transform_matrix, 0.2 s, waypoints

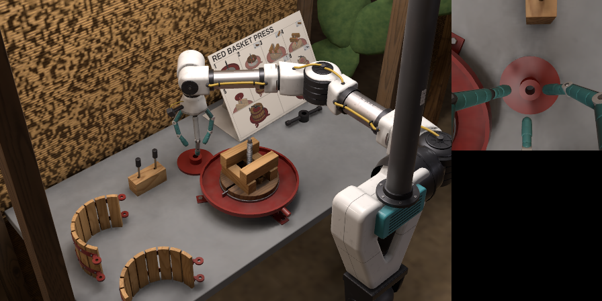R 727 -6 77, -1 0 -100, 86 -51 -1, 52, tips 0 -32 199, 29 16 199, -28 16 199. Base. Camera -540 884 1422, 59 -47 -66, -63 -78 -1
matrix: 0.505 0.863 -0.011 0.727 0.863 -0.505 0.000 -0.006 -0.005 -0.009 -1.000 0.077; gripper: 0.052; thumb: 0.000 -0.032 0.199; index: 0.029 0.016 0.199; middle: -0.028 0.016 0.199
base: 0.000 0.000 0.000

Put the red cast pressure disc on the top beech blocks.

matrix: 0.494 0.869 -0.004 0.732 0.869 -0.494 -0.003 -0.005 -0.004 -0.002 -1.000 0.069; gripper: 0.051; index: 0.028 0.017 0.199
